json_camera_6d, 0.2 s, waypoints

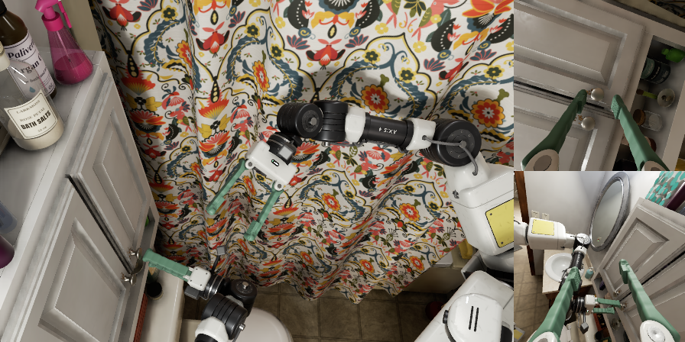R -48 98 806, -55 82 -17, -77 -57 -28, 80. L -270 230 1062, -92 -36 16, -2 43 90, 52. Camera 2357, 4 -56 -83
{"right": {"position": [-0.048, 0.098, 0.806], "rotation": [0.323, 0.019, -0.946, -0.771, -0.574, -0.275], "gripper": 0.080}, "left": {"position": [-0.270, 0.230, 1.062], "rotation": [0.396, -0.827, 0.400, -0.016, 0.430, 0.903], "gripper": 0.052}}

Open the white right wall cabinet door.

{"right": {"position": [-0.072, 0.102, 0.808], "rotation": [0.293, 0.061, -0.954, -0.719, -0.644, -0.262], "gripper": 0.080}, "left": {"position": [-0.291, 0.219, 1.062], "rotation": [0.395, -0.824, 0.406, -0.024, 0.432, 0.901], "gripper": 0.052}}
